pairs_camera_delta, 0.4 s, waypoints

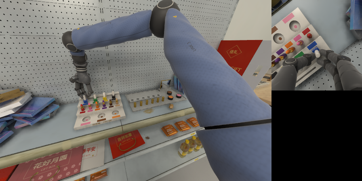R -357 37 644, -12 88 46, -92 -28 28, 5, tips 0 -14 176, 15 16 179, -15 10 175. Base. Head -18 28. Camera 450, 0 -88 -47

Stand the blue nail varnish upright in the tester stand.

position x=+8 y=-18 z=-12 grip=+18 thumb thumb_x=+0 thumb_y=-12 thumb_z=+0 index index_x=+0 index_y=+12 index_z=+0 middle middle_x=+0 middle_y=+14 middle_z=+2 | base forward=+0 left=+0 turn_left=+0.0
